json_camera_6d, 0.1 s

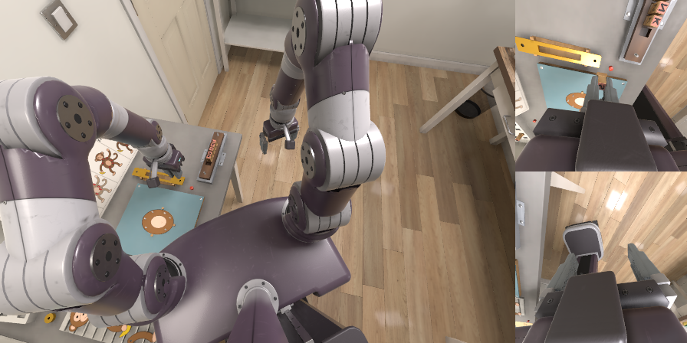R 69 -94 744, 0 42 91, 92 -37 17, 94. L -270 6 712, -2 43 90, 98 17 -6, 13. Base. Camera 762, 0 -42 -91
{"right": {"position": [0.069, -0.094, 0.744], "rotation": [-0.402, -0.832, 0.383, 0.916, -0.366, 0.166], "gripper": 0.094}, "left": {"position": [-0.270, 0.006, 0.712], "rotation": [0.178, -0.889, 0.421, 0.984, 0.168, -0.062], "gripper": 0.013}, "base": [0.000, 0.000, 0.000]}

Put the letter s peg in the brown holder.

{"right": {"position": [0.069, -0.094, 0.744], "rotation": [-0.402, -0.831, 0.384, 0.916, -0.366, 0.167], "gripper": 0.094}, "left": {"position": [-0.229, -0.026, 0.726], "rotation": [0.188, -0.892, 0.411, 0.982, 0.174, -0.073], "gripper": 0.000}, "base": [0.000, 0.000, 0.000]}
